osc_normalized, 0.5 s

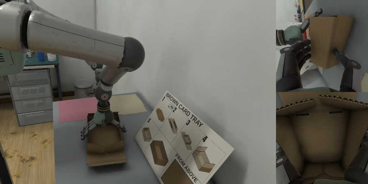R 398 -54 38, 1 0 -100, -98 18 -1, 126, tips 0 -103 125, 23 101 129, 0 102 128, -23 103 128. L 431 75 93, -18 -86 -48, 10 47 -88, 61, tips 0 40 145, 23 -39 147, 0 -39 147, -23 -39 147. Base. Camera 202 -793 670, 39 80 -45, 91 -41 8

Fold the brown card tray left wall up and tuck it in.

[0.000, 0.000, 0.000, 0.000, 0.000, 0.000, -1.00, 0.000, 0.007, 0.004, 0.000, 0.000, 0.000, 0.000, 0.000, 0.000, 0.000, -0.003, 0.006, 0.003, 0.008, -0.042, 0.076, -0.014, 0.002, 0.10, 0.000, -0.057, -0.001, 0.000, 0.025, 0.000, 0.000, 0.025, -0.001, 0.000, 0.033, 0.000, 0.000, 0.000, 0.000]
